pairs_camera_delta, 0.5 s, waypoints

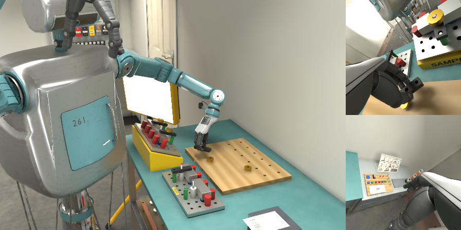R -140 -119 595, 2 93 37, 84 19 -51, 96, tips 15 -12 123, 21 106 124, 4 106 125. L 127 138 1519, 2 93 37, 56 -32 77, 14, tips 15 -30 124, 24 -59 126, 6 -60 125. Base. Camera 767, -2 -93 -37

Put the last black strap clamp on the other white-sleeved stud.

R: position x=+0 y=+0 z=+0 | L: position x=-35 y=+27 z=-184 rotation rx=-0.7 ry=-24.7 rz=-10.0 grip=-14 thumb thumb_x=+2 thumb_y=-25 thumb_z=-9 index index_x=-2 index_y=+12 index_z=-5 middle middle_x=+0 middle_y=+11 middle_z=-5 | base forward=+0 left=+0 turn_left=+0.0
